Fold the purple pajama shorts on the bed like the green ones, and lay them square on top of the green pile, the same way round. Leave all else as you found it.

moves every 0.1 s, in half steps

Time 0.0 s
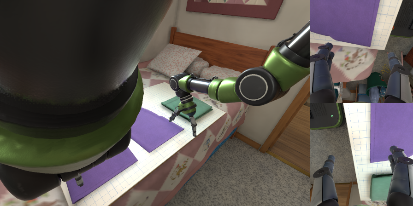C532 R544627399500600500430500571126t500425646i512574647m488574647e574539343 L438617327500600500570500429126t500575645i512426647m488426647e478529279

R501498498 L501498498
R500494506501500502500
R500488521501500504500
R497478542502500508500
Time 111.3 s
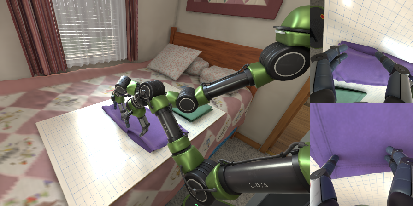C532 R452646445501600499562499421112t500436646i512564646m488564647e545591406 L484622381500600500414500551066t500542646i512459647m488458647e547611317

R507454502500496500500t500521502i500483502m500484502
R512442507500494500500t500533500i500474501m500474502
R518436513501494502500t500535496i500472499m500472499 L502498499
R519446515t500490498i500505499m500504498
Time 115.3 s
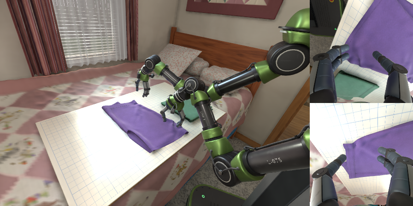C532 R484623478492599492564499423072t500456646i512546647m488545647e571597430 L531626406500600499405501533054t500536645i512464647m488464647e577615333

R542484544493500506500t500510499i500491499m500491499 L557524517501488498500t500499500i500501500m500501500
R546488545495500505500t500499500i500497500m500497500 L555528518499486498500t500501500i500501500m500501500
R547490547495500505500t500506500i500496500m500496500 L551530519500486500500t500500501
R547492547495500505500t500498500 L547530518500488500500i500501500m500501500
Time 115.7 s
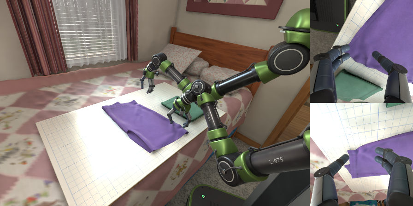C532 R491621486488599488564499423061t500461645i512540647m488540647e576599435 L541631409501600499403501525053t500535645i512465647m488465646e581615333

R544492544495500505500t500501500 L542530517502490499500m500500501
R538494537t500499500i500498500m500499500 L533526514502492499500t500496499i500503500m500503500
R531496529497500503500m500499500 L524520510500492500500t500500499i500501500m500501500
R519498515 L514512504
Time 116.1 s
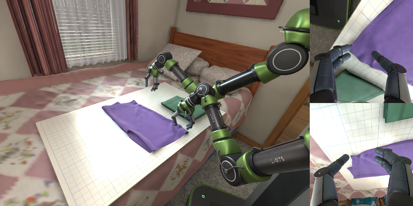C532 R498620494485598486564499423060t500461645i512539646m488539647e580600439 L547636412501600500402501519048t500533645i512467647m488467647e584616333

Lt500502500
hold
hold
L502506501
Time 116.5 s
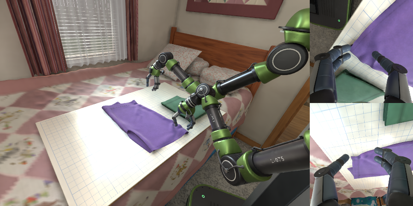C532 R499620495485598485564498423060t500461645i512538647m488538647e580600439 L548637413501600499402501518050t500534645i512467647m488467647e584616333

L503512503502502499500t500496500i500504500m500504500
L504520505t500497500i500503500m500503500
L504524507500504500500t500494499i500505499m500505499
L504526507499504498500t500484496i500513497m500513497
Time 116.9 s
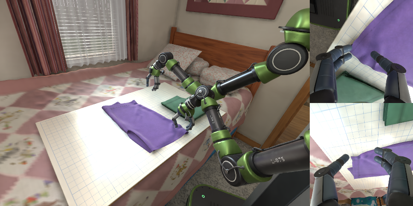C532 R499620495485598485564498423060t500461645i512538647m488538647e580600439 L548641414501600499402501520042t500530645i512471646m488471646e584616332

L504526507t500499500i500501500m500501500
L504524507502502499500t500494499i500506499m500506499
L504522505500502500500t500505503i500497502m500497502
Lm500499501
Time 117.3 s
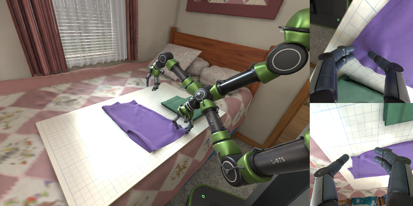C532 R499620495485598485564498423060t500461645i512538647m488538647e580600439 L549645415502600499402502521033t500525645i512475646m488475646e584616332

L502504499500502500500
Lt500501500i500499500
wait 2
L501500498
L501502498
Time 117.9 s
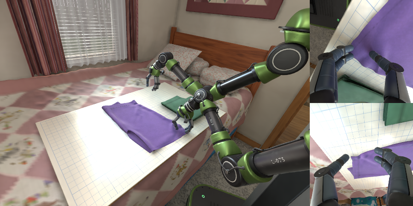C532 R499620495485598485564498423060t500461645i512538647m488538647e580600439 L549645416502600499402502522036t500527645i512474647m488474647e585616332

L501504498
L501504498
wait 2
L502500499
hold
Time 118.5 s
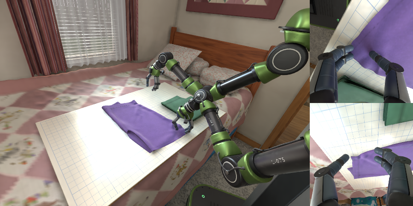C532 R499620495485598485564498423060t500461645i512538647m488538647e580600439 L549646416502600499402502522036t500527645i512474647m488474647e585616332

hold
L499498498
L499500498
L499502498
L501506498
L501506498
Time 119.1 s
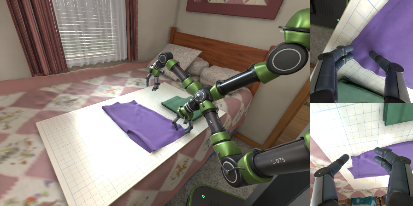C532 R499620495485598485564498423060t500461645i512538647m488538647e580600439 L549647416502600499402502522036t500527645i512474647m488474647e585616332

L501506498
L501506498
Lt500501501
hold
Lt500502501
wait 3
Lt500503501
hold
hold
Lt500498500i500502500m500502500
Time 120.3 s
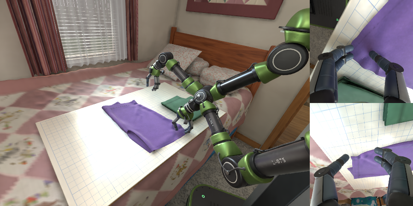C532 R499620495485598485564498423060t500461645i512538647m488538647e580600439 L549647416501600500402501522036t500527645i512474647m488474647e585616332

L499504498t500493499i500505499m500505499
L498504499t500486496i500511497m500510497
L498506499t500479492i500516495m500516495
L498504499t500478490i500517494m500517494
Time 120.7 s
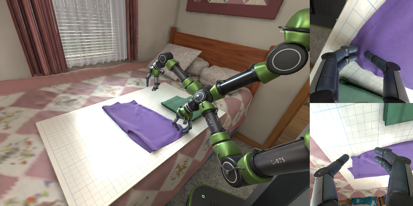C532 R499620495485598485564498423060t500461645i512538647m488538647e580600439 L548648416502600500402502522015t500515642i512483644m488483644e585616332

L498502499t500486495i500512497m500512497
L498500499t500495500i500506500m500506500
L498502499t500500502i500501501m500502501
L496504499t500500502i500501501
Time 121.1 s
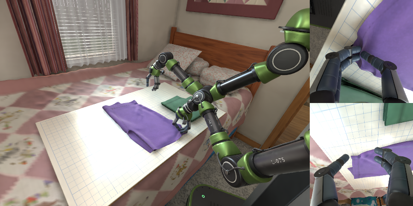C532 R499620495485598485564498423060t500461645i512538647m488538647e580600439 L547648416502600499402502522000t500507640i512491643m488491643e584616332

L496506499t500502502i500500501m500500501
L496508499t500502502
Lt500503502i500499501m500499501
L495506497t500499500i500502500m500502500
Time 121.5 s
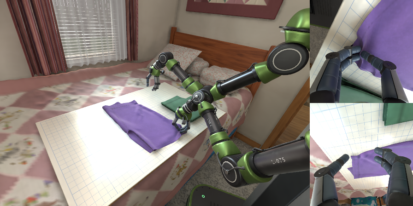C532 R499620494485598485564498423060t500461645i512538647m488538647e580600439 L547648416502600500402502522000t500507641i512490644m488491644e584616332

L493506498t500498500i500503500m500503500
L493506498t500492497i500508498m500508498
L495506497t500489495i500511496m500511496
L495506497t500482490i500516493m500516493
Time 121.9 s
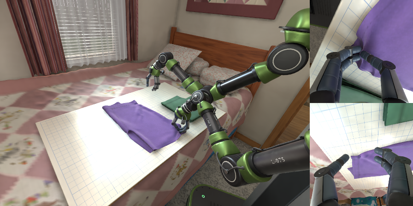C532 R499620495485598485564498423060t500461645i512538647m488538647e580600439 L546648416502600500402502522000t500506641i512491644m488492644e584616332

L495504497i500516493
L493504498t500479487i500519491m500519491
Lt500479486i500520490
L496504499t500478486m500519490
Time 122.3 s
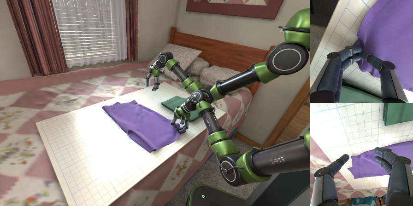C532 R499620495485598485564498423060t500461645i512538647m488538647e580600439 L545648416502600500402502522000t500505641i512493644m488493644e583616333

hold
hold
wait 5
R491500492502500499500i500499500m500499500 L499502496502500499500
R479502485503498497500 L496498495503500497500
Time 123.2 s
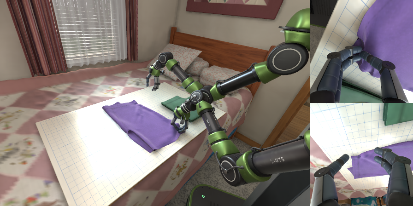C532 R499620494485598485564498423060t500461645i512538647m488538647e580600439 L545648417502600500402502522000t500505641i512493644m488493644e583616333

R464506477505494496500t500504500i500497500m500497500 L494494493505500496500
R457508473507492494500t500503500 L491488492507500494500
R454512469507492494500t500506499i500495499m500495499 L491484490509500493500
R454516469509492493500t500501500i500498500m500497500 L489480491508500491500
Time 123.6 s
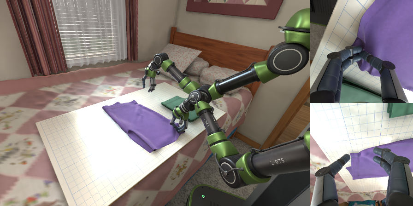C532 R492622490489599488567498426053t500465645i512535646m488535647e576597437 L543647416506600504403505522000t500505641i512493644m488494643e582616331

R456520471509492493500t500504500i500497500m500497500 L491480490508500491500
R459522472509492493500t500500501i500500501m500500501 L490480493508500491500
R463526473507492494500t500504500i500497500m500498500 L490482493509500493500
R466530474507490494500t500501500i500500501m500499500 L490482493509500493500
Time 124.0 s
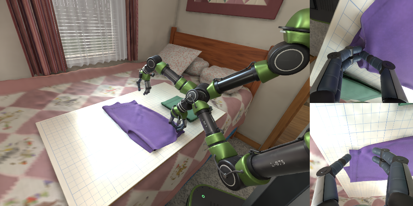C532 R484627486494600492571499429049t500467646i512533647m488533647e571595435 L541644415511599508403509522000t500505641i512493644m488494643e581616330

R469534478507490494500t500504499i500497499m500496499 L491480492508498491500
R471536479509492493500t500501500i500499500m500499500 L491480492508498491500
R476538480509492493500t500503500i500497500m500497500 L491480492508500491500
R479538483507492496500t500499500i500500501m500500501 L490482493509500493500
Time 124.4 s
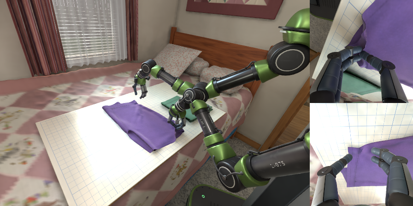C532 R479633483499600496574498433044t500470645i512531647m488531647e568593432 L540640414516598513403512522000t500505641i512493644m488494643e579617329

R484534486505492496500t500499500i500499500m500499500 L491486492507500494500
R488528489505494496500i500499500 L494488493505500495500
R494516493
hold
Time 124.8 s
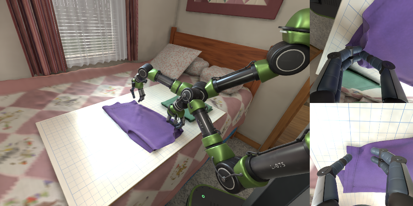C532 R476639481502600499577498436044t500469645i512530647m488530647e566592431 L538638413519597517404515523000t500505641i512493644m488494643e578617328

hold
hold
hold
R503506497
R503514495
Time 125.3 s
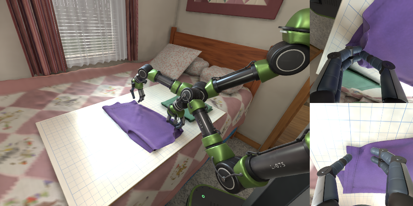C532 R476640481501600499577499436044t500469645i512530647m488530647e566592431 L538638413519597516404515523000t500505641i512493644m488494643e578617328

R503520495
R501522496
R501522496
R501518496
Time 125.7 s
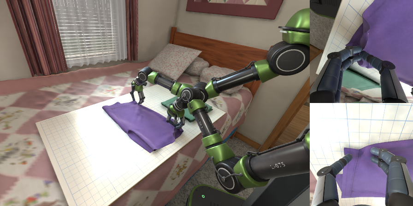C532 R476644480501600499577498436044t500469645i512530647m488530647e566592431 L538638413519597516404515523000t500505641i512493644m488494643e578617328

R501512498
hold
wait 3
R501498498
R501500498
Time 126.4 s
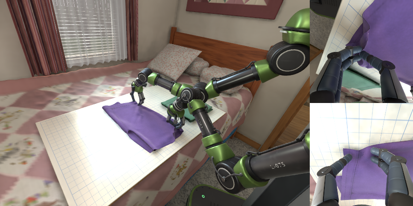C532 R476646480501600499577499436044t500469645i512530647m488530647e567593431 L538638413519597516404515523000t500505641i512493644m488494643e578617328

R501502498
R501502498
hold
R501500498
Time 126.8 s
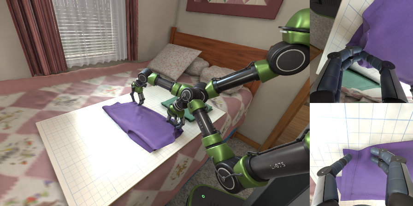C532 R476646480501600499577499436044t500469645i512530647m488530647e567593431 L538638413519597516404515523000t500505641i512493644m488494643e578617328

hold
hold
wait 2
R501500498
R501502498
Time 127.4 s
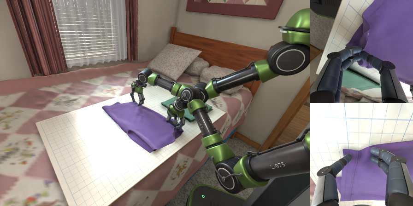C532 R476647480501600499577499436044t500469645i512530647m488530647e567593431 L538638413519597516404515523000t500505641i512493644m488494643e578617328

R501504498
R501506498
R501506498
R501506498
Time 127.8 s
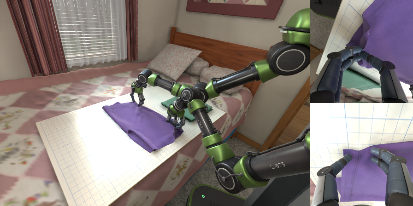C532 R476647480501600500577499436043t500470645i512530647m488530647e567593431 L539638413519597516404515523000t500505641i512493644m488494643e578617328

hold
R501506498t500499501
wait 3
Rt500498501
hold
hold
Rt500502500i500497500m500498500
R505506496t500507499i500494499m500494499
R507506494t500514496i500488497m500489497
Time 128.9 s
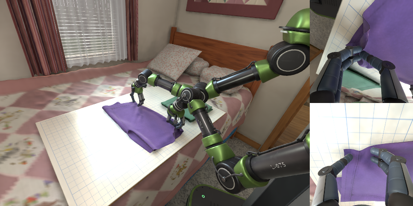C532 R476647480501600500577500436040t500472645i512529647m488529646e567593431 L539638413519597516404515523000t500505641i512493644m488494643e578617328

R509506493t500522492i500483495m500483495
R509506493t500523491i500481494m500482495
R507502494t500514495i500488497m500488497
R507500494t500505500i500494500m500494500
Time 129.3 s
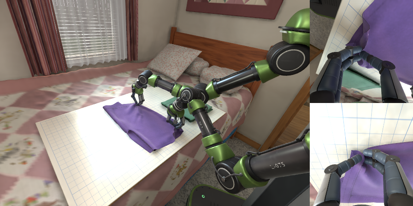C532 R477649480501600500577499436001t500494638i512511642m488512642e567594430 L538638413519597516404515523000t500505641i512493644m488494643e578617328

R507500494t500498504i500499502m500499502
R507502494t500497503i500500501
R507504494t500493504i500503502m500504502
R507506494t500491504i500505502m500506502
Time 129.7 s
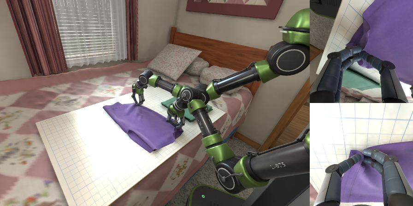C532 R478648479501600500577499436003t500491641i512512644m488511644e568595430 L539638413519597517404515523000t500505641i512493644m488494643e578617328

Rt500490504i500506503m500507503
R507508494t500495503i500503502m500503502
R507508494t500500501i500499500m500498500
R507508494t500508498i500493498m500492498
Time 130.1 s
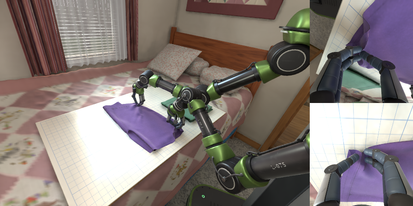C532 R478648479501600500577500436010t500487643i512514646m488514645e569595429 L539638413519597516404515523000t500505641i512493644m488494643e578617328

R509508493t500516493i500486495m500486495
R509506493t500523487i500480491m500480491
R509504493t500519489i500483492m500483492
Rt500522487i500482491m500481491
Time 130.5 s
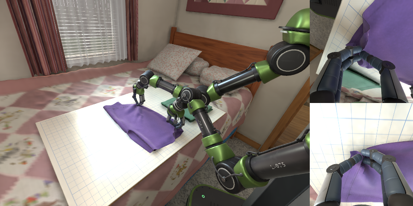C532 R479648478501600500577499436000t500493641i512507643m488508644e570596429 L538638413519597516404515523000t500505641i512493644m488494643e578617328

R507504494
R507506494t500522487i500482491m500482491
R509506493m500482491
hold
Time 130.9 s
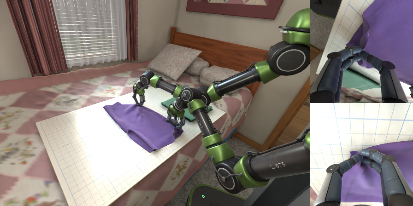C532 R479648477501600500577499436000t500493641i512507643m488508643e570597428 L539638413519597516404515523000t500505641i512493644m488494643e578617328

hold
hold
hold
Lm500519490
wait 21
R500490494498500501500 L496494495
R493476490499500502500 L491490492501500502500
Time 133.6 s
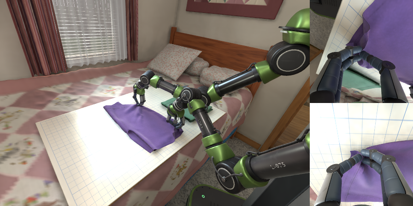C532 R480648477501600499577499436000t500494641i512507643m488508643e570597428 L538638413519597516404515523000t500505641i512493644m488494643e578617328

R485466485499500504500m500482491 L484484488
R480464481502500506500t500522487 L481480483502498501500
R477466477500498506500i500482491 L475474478502498501500
R472468475500498508500t500522486m500481491 L473472477
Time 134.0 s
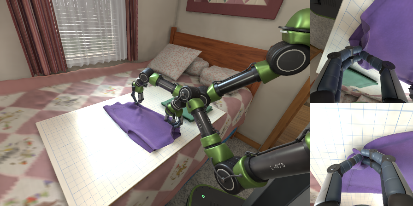C532 R476642474497600499577501437000t500494641i512507644m488508643e569597427 L534634410518597518403514522000t500505641i512493644m488494643e577617328

R467468472500498508500 L468468476501498504500
R464468469501500510500 L465464472
R462468467501500510500t500523486 L465464471501498504500
R462468467499498511500 L465464471501498504500
